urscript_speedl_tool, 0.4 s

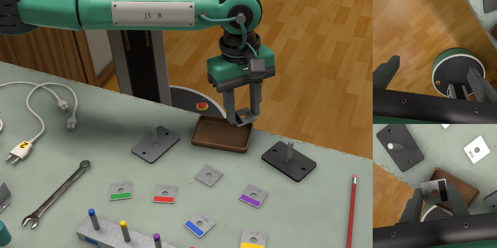R 67 580 635, 4 99 -12, -93 -1 -38, 39. L 272 397 771, 0 100 0, -97 0 -24, 110. Camera 1446, -5 69 72, 100 7 0

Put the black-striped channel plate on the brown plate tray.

speedl(in_tool([-0.075, 0.052, 0.035, -0.08, 0.01, 0.66]), a=5) # right
rq_move(201) # right
speedl(in_tool([0.000, 0.000, 0.000, 0.00, 0.00, 0.00]), a=5) # left
rq_move(0) # left
